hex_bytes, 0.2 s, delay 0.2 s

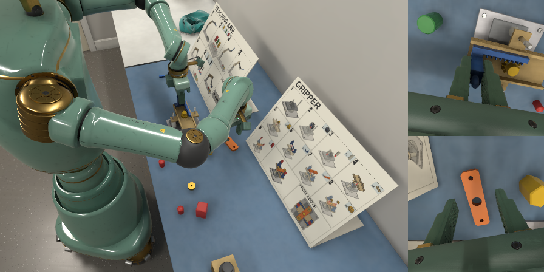R 100 782 655, -1 100 0, -85 -1 -53, 50. L -84 740 793, 0 100 1, 31 1 -95, 15. Base. Camera 847, 0 77 64, 100 0 0

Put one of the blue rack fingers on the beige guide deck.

8008008008008008008C47FC7FD839800800800EDD800800800
